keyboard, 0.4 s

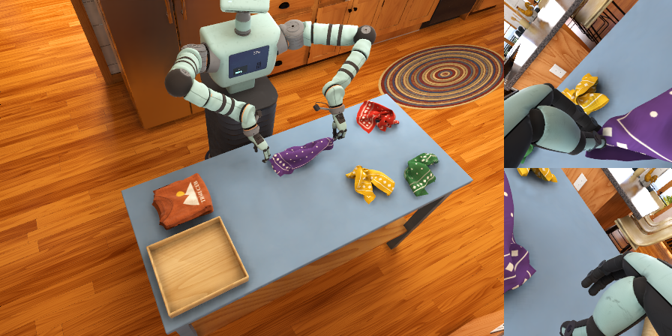R 69 1120 838, -1 100 0, 64 1 -77, 45, tips 13 11 104, 18 68 105, 3 68 105. L 402 1125 948, 1 100 0, -51 0 86, 0, tips 13 -32 106, 18 -43 106, 5 -43 106. Base. Camera 2098, 2 82 57, 100 -3 0

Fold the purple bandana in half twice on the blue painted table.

R> d40 f15 w2 i1 e2 j1
